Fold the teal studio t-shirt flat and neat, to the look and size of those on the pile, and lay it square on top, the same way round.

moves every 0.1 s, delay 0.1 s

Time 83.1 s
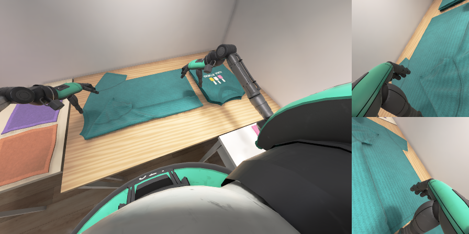C558 R524610376496600504416494555096t515490624i521604625m504605626r487605621l473600605e585584292 L400612338502599515464515408096t515511623i521396625m504396626r488396622l472397603e379545230 E480556

R495511488499487500500 L505510485497514501500
R495510489499487500500 L504509487497514501500
R494511489499487499500 L505509488497514501500
R494512489500487499500 L506510488497514500500
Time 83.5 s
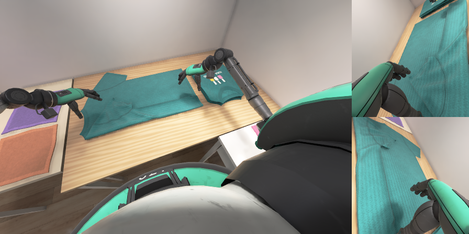C558 R522615371496600503408495538096t515490624i521604625m504605626r487605621l473600605e585585291 L402616333503599511446511416096t515511623i521396625m504395626r488396622l472397603e379546229 E480556

R494512489500487500500 L505510489498513500500
R495512490499487500500 L505510489498513501500
R495511490499487500500 L505511490497513501500
R495511490500487500500 L506510491497513501500
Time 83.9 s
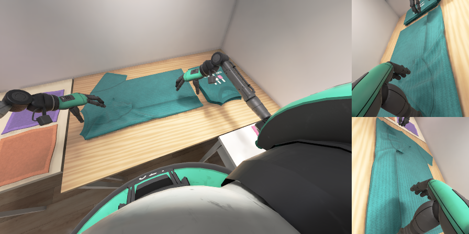C558 R520620367496600501402496520096t515490624i521604625m504605626r487605621l473600605e584585292 L404620328504600507431508428096t515511623i521396625m504395626r488396622l472397603e380549230 E480556

R495513490500489499500 L506511491498511501500
R494513490500491499500 L506512491498508501500
R494514489500493499500 L506514491499506501500
R495516489500493499500 L505516492499506501500
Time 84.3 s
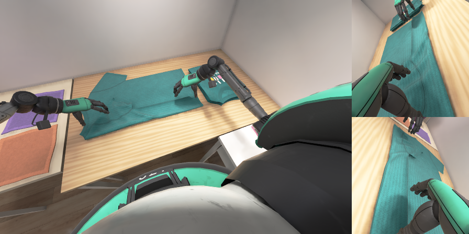C558 R517625363497600501400497504096t515490624i521604625m504605626r487605621l473600605e582585292 L406625324504600503421505439096t515511623i521396625m504395626r488396622l472397603e381551231 E480556

R496516491500494499500 L504517493499506501500
R496515492500494500500 L504516494499505501500e502503505
R497514494500495500500 L504514496500505501500
R498513497500496500500 L502512498500504501500
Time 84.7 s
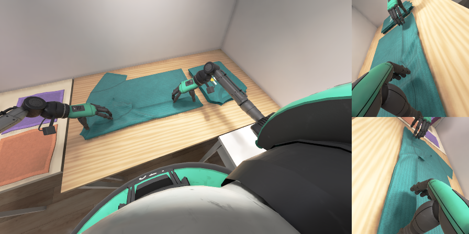C558 R515631359498600500400498495096t515490624i521604625m504605626r487605621l473600605e581586291 L408631321503600501416503446096t515511623i521396625m504395626r488396622l472397603e382553233 E480556

R499511499500497500500 L501511499
R500509500 L500509500
R500507500 L500508500
R500507500 L500508500
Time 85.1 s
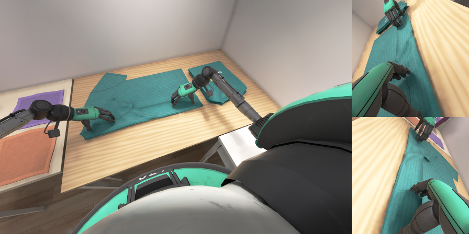C558 R515636358498600500401498490096t515490624i521604625m504605626r487605621l473600605e580587291 L409636320502600501414502449096t515511623i521396625m504395626r488396622l472397603e383555234 E480556

R500506500 L500507500
R500506500 L500506500
R500505500 L500504500
R500504499 L500504500
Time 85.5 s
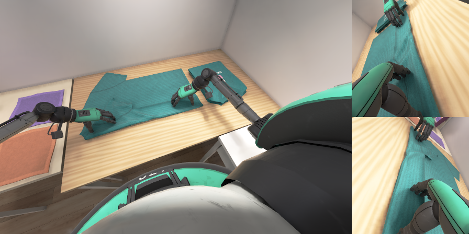C558 R515639358498600500400498490096t515490624i521604625m504605626r487605621l473600605e579588291 L409639320502600501414502449096t515511623i521396625m504395626r488396622l472397603e383556235 E480556

hold
hold
hold
R500502500 L500501500
Rm500500499 L500502499
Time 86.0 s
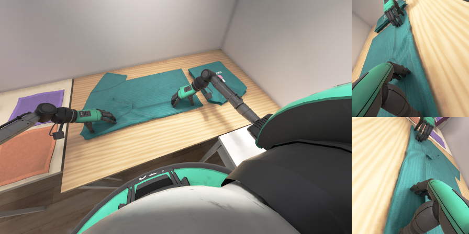C558 R515640358498600500400498490096t515489624i521604625m504605626r487605621l473600605e579588291 L409640320502600501414502449096t515511623i521396625m504395626r488396622l472397603e384557235 E480556

R501502497 L501502497
R503502494 L502502494
R504502492 L503502491
R504502490t502500500 L504502489t502499500
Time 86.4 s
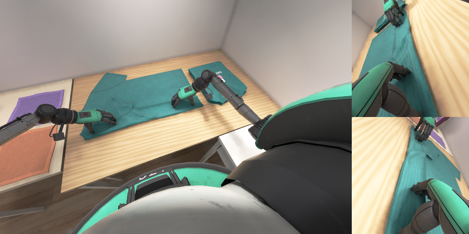C558 R515640357498600500400498490096t514489623i521604625m504605625r487605621l473600605e580588290 L409640319502600501414502449096t514511623i521396625m504395625r488396622l472397603e383557234 E480556

R504502489 L504501488m500501500
R505502488t503501500m501499501 L505501488
R505501487 L505502487
R505501486499500500500e507504488 L505501486t502499501
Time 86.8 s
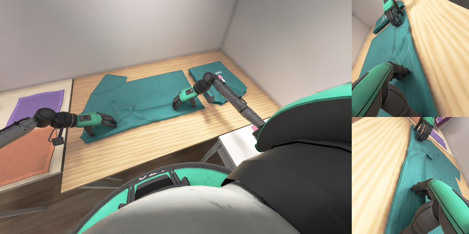C558 R517640353498600501400498490096t514489623i521604625m504605625r487605621l473600605e583588287 L411640315502600501414502449096t514510623i521396625m504396625r488396622l472397603e382556231 E480556

R505502486 L505501485
R505502485t502501500 L505502485
R506502485 L505502485t503499500m501501500
R506502484t503501500 L506502484
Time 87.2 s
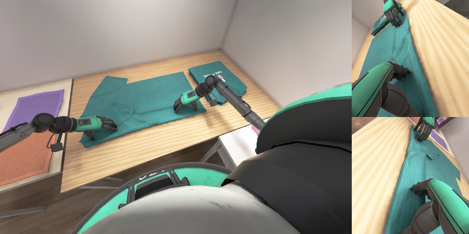C558 R519640347498600500400498490096t515490623i521604625m504605625r487605621l473600605e586589283 L413640309502600501414502449096t514510624i521396625m504396625r488396622l472397603e381554226 E480556

R506502484t502502500 L506502483e497494490
R506502484t502503500 L506502483e497493490
R506502484t502503501 L506501483499500500500
R506502484t502503501 L506502483
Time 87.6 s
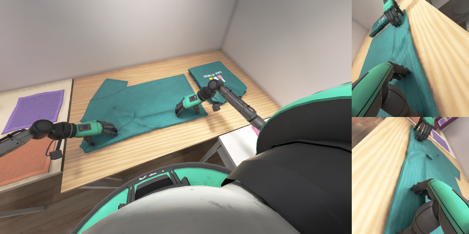C558 R521640342498600500400498490096t516492623i521604625m504605625r487605621l473600605e590589278 L415640303502600501414502449096t516510623i521396625m504396625r488396622l472397603e379552222 E480556

R506502484 L506502483t501498500
R506502484 L506502484t501497500m501500500
R506502484 L506502484t501496501
R506502484 L506501484
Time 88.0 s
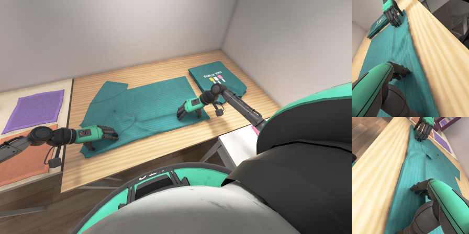C558 R523640336498600501400498491096t516493623i521604625m504605625r487605621l473600605e594588273 L418640297501600501414502449096t516509623i521396625m504395625r488396622l472397603e379550217 E480556

R505502485m500499500 L505501485i499500500
R505502486 L505502485t502499500m500501500
R505502487 L505502486t502499500
R505502487t502500500 L505502487i500501500
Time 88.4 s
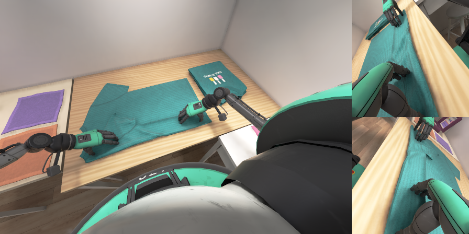C558 R525640330498600501400498491096t516494624i521604625m504604625r487605621l473600605e597587269 L420640291501600501414502449096t515507624i520395625m504395625r488396622l472397603e378548213 E480556

R504502488m501499500 L504502488
R504502489 L504502489i501500500m500501501
R504502490 L504502489
R503502491 L503502491
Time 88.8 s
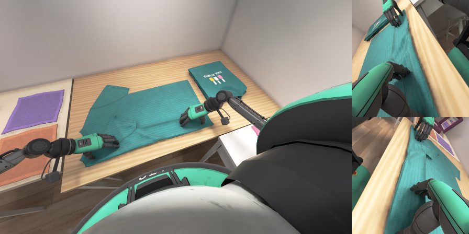C558 R527640326498600501400498490096t516493623i521604625m504604625r487605621l473600604e600585265 L421640287501600501414502449096t515507624i521396625m504396625r488396622l472397603e378547210 E480556

R502502494 L502502494
hold
Rm500499501 Lm501501500
Li500501500
hold
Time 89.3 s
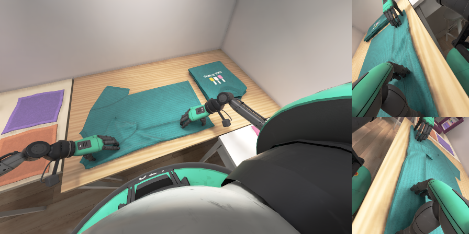C558 R527640324498600500400498490096t516493623i521604625m504604626r487605621l473600604e601585263 L422640286501600501414502449096t515506624i521396625m504395625r488396622l472397603e378546209 E480556

R501500499t500511502i500492501m500494500r500493500l500494503 L500500498t500491502i500508501m500506500r500505500l500503502
R501496499t499516502i500487501m500489500r500488500l500489505 L500496498t500486501i500513501m500511500r500511500l500507504
R500492499499501500500t499516501i500487500m500489500r500487500l500489504 L500491499500499500500i500514500m500512500r500511500
R500489500i500490500m500489500r500487500l500489502 L500488501t500490500i500511500m500512500r500511500l501509504
R499487501500501500500t500507500i500489500m500488500r500487500l500488501 L500487501500499500500t500491499i500511500m500512500r500511500l501510503
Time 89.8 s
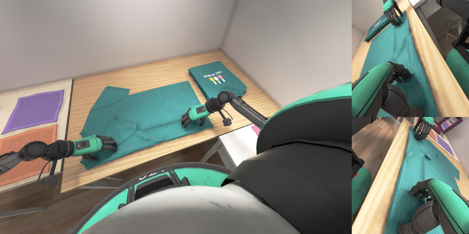C558 R527638324498600500400498491070t515508625i521591625m504594626r487592621l473589609e602584263 L422638285501600501414502449070t516494625i521410625m504406625r488406622l472403606e378545208 E480556

R499487502500502500500t500508500i500488500m500488500r500487500l500489500 L499487501500499500500t500491499i500511500m500512500r500511500l501510502
R499487502t500509500i500489500m500488500r500489500l500496500 L499486502500498500500t500494500i500505500m500511500r500511500l500508501
R500488502500502500500t500500499i500500499m500499500r500496500l500501500 L499486503t500496500i500505500m500505500r500505500l500506500
R499488503500503500500t501507498i500496499m500497499r500496500l500499500 L499486504500496500500t500501500i500501500m500499500r500504500l500506500
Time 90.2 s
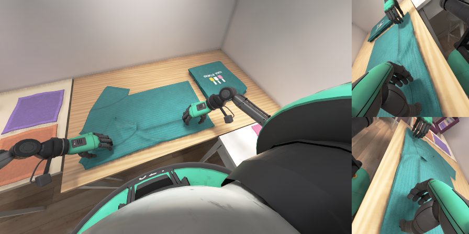C558 R527632325498600500400498493047t515517625i521578626m504580626r487577621l473578609e603583264 L422632286501600501415502447050t515485624i521420625m504420625r488420622l473415609e378543206 E480556

R499488505500507500500t500501500i500497500m500495500 L499487505500493499500t500495500i500504500m500500499l500504500
R499488509500510500500t500502500i500498500m500498499e498503498 L498487508501490499500t499500500i500501500m500502500
R499489512500511500500t500508500i500495500m500496500 L497486511501488499500t500497500i500502500m500502500
R499488516500511500500t500499500i500501500m500499500 L496486515500487500500t500501500i500499500m500502501
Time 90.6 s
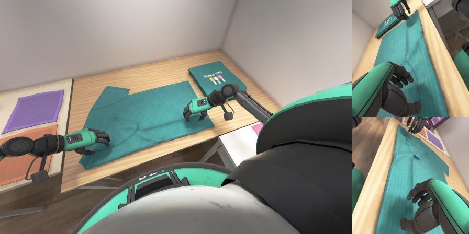C558 R527628328498600500400498504043t515518624i521576625m504577625r487575621l473577609e603583264 L421627288502600502421503438046t515483624i521423625m504421625r488422622l473420609e377541204 E480556

R499488521500511500500t500505499i500497500m500497500 L495486519500487500500
R499489524500511500500t500497500i500501500 L496486522501488499500t500501500i500499500m500501500
R499490526500512500500m500499500 L495486524501487499500
R498490528500512500500 L494487526501487500500
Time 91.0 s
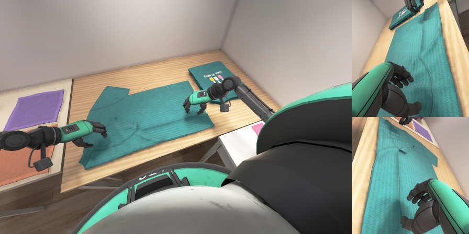C558 R526623336498600500402498520038t515521624i521574625m504574625r487575621l473577609e601584267 L419621296503600503434504425046t515483624i521422625m504423625r488422622l473420609e377540205 E480556

R498490531500512500500 L493489528501487500500
R498491532501512500500 L493490529501487500500
R499493532501513500500 L493491530501486499500e499502516
R499495531500513500500 L493493529501486499500
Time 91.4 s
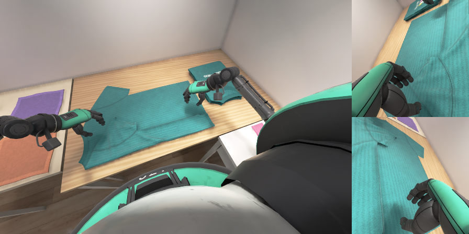C558 R526619349498600501407498536040t515520624i521575625m504574625r487575621l473577609e597585274 L416617308502600504449504414046t515484624i521422625m504423625r488422622l473420609e377542210 E480556

R499497530500513500500 L492496528501486500500
R498499529501513500500 L493499527501486500500
R498500529501513500500 L494499527501486500500
R498500529500513500500 L494499527501486500500
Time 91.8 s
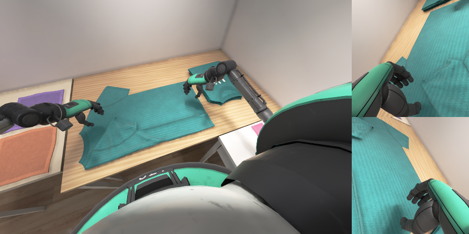C558 R525618361498600501415498553040t515520624i521575625m504574625r487575621l473577609e592587280 L413616320502600505468506406046t515484624i521422625m504423625r488422622l473420609e377544217 E480556

R498501529500513500500 L493499527501486500500
R498502529501513500500 L493500528501486500500
R498503528501513500500 L493500528501487500500
R498503528501512500500 L494500527501487500500
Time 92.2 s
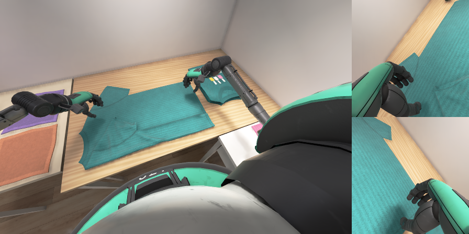C558 R524619373498600501427498568040t515520624i521575625m504574625r487575621l473577609e586587286 L410616331501600506487506401046t515484624i521422625m504423625r488422622l473420609e379548225 E480556

R498504528501512499500 L493500527501487501500
R498505528501512499500 L493500527501487501500
R498506527500511500500 L494501526501488500500
R498506526500511500500 L494501526501489500500e509505522
